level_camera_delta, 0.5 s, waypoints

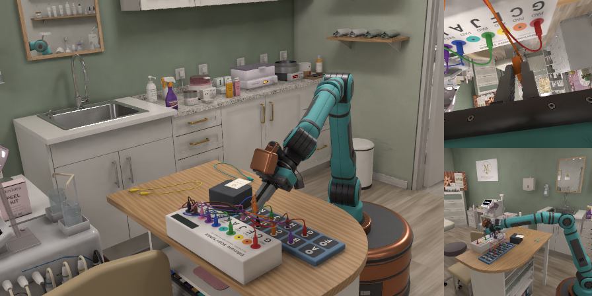R 72 568 1184, -62 58 -52, 64 -1 -77, 12. Base. Camera 740, -2 32 95, 100 6 0

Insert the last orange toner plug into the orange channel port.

R470545455501500500488 B500500500
